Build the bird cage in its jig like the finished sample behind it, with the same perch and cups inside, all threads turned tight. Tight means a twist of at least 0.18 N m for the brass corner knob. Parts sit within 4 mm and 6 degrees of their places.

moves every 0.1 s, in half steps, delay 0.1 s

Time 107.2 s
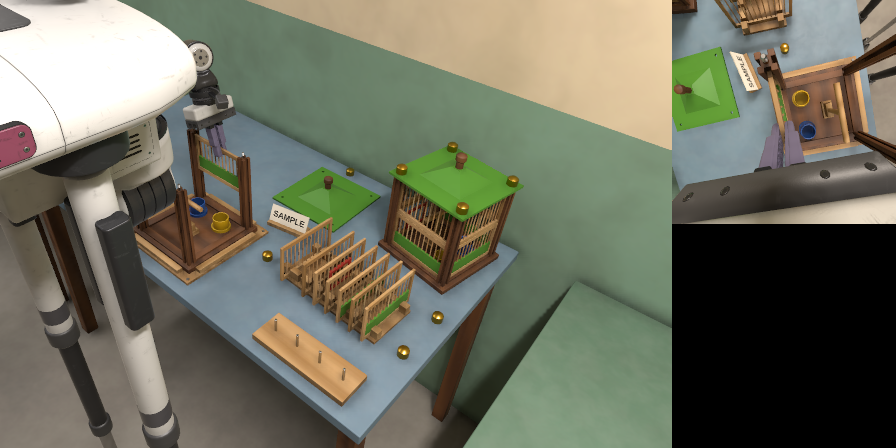C539 R442677524522596483437500422005e359623478

R500576500
R500562500
R500550500
R500536500
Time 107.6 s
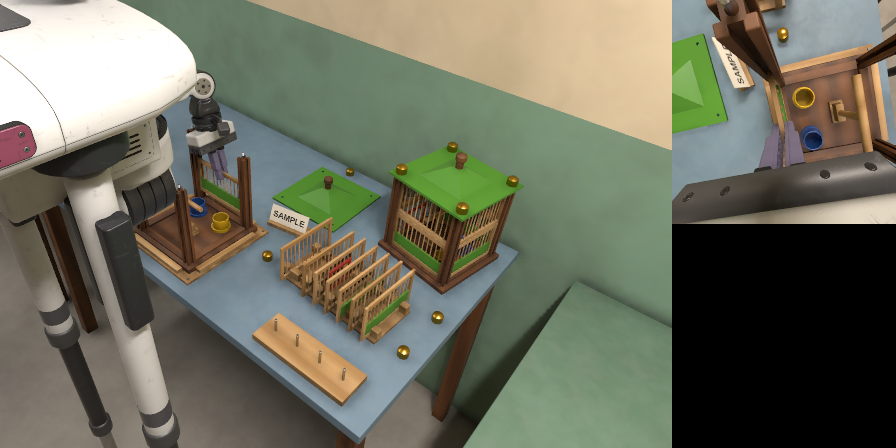C539 R442691524522596483437500422005e359629478

R500524500
R500512500
hold
hold
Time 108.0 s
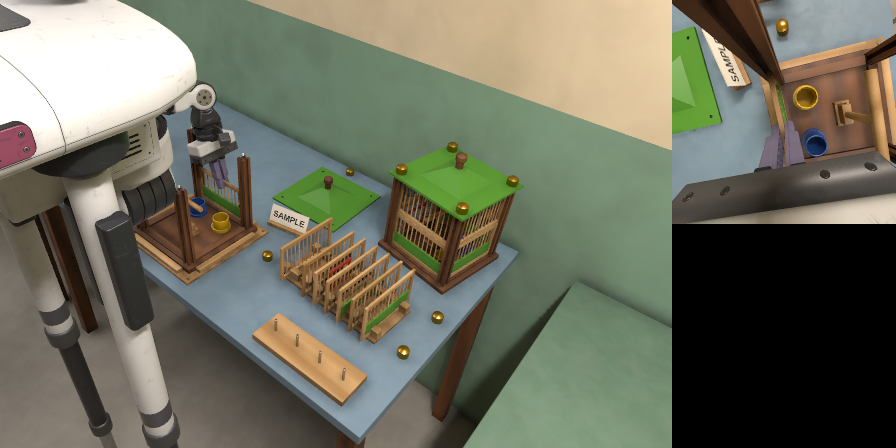C539 R442695524522596483437500422005e359631478

R500502500500500500515
hold
hold
hold
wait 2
